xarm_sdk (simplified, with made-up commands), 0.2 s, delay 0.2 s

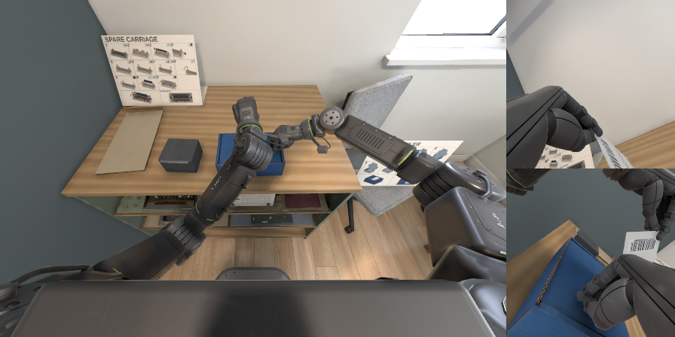R 528 -79 889, 6 35 -93, 11 93 35, 0, tips 12 39 98, 21 42 105, 3 39 104, -11 42 102, -23 44 91. L 570 2 1021, 78 -4 -62, -61 -22 -76, 0, tips 8 -40 102, 17 -38 104, 3 -44 106, -10 -42 102, -23 -44 92. Base. Head 0 54. Camera 126 -1 1339, 58 0 -82, 0 -100 0
right.set_servo_cartesian([528.1, -78.9, 889.2, 159.2, 0.7, 172.8])
right.set_gripper_position(0)
right.move_thumb(12.1, 39.2, 97.9)
right.move_index(21.1, 41.6, 105.4)
right.move_middle(3.3, 39.0, 103.7)
right.move_ring(-10.7, 42.1, 102.3)
right.move_little(-23.0, 44.0, 91.5)
left.set_servo_cartesian([569.7, 2.4, 1021.1, -129.1, -11.1, -83.8])
left.set_gripper_position(0)
left.move_thumb(8.4, -39.6, 102.4)
left.move_index(16.8, -38.3, 103.7)
left.move_middle(2.7, -44.1, 106.1)
left.move_ring(-10.5, -42.2, 102.4)
left.move_little(-23.3, -44.0, 92.0)
base.move(0.0, 0.0, 0.0)
head.move(-0.1, 54.5)

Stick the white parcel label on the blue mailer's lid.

right.set_servo_cartesian([564.3, -101.1, 925.5, 166.2, -0.1, 160.6])
right.set_gripper_position(275)
right.move_thumb(8.6, 18.0, 101.2)
right.move_index(20.5, 59.4, 107.9)
right.move_middle(2.9, 58.8, 106.1)
right.move_ring(-10.3, 56.9, 102.2)
right.move_little(-23.4, 60.2, 91.8)
left.set_servo_cartesian([570.4, -3.2, 1007.3, -116.9, -27.0, -82.7])
left.move_thumb(14.3, -53.4, 96.1)
left.move_index(16.4, -32.0, 100.7)
left.move_middle(3.7, -37.5, 102.9)
left.move_little(-23.4, -44.0, 92.0)
head.move(-0.1, 54.4)
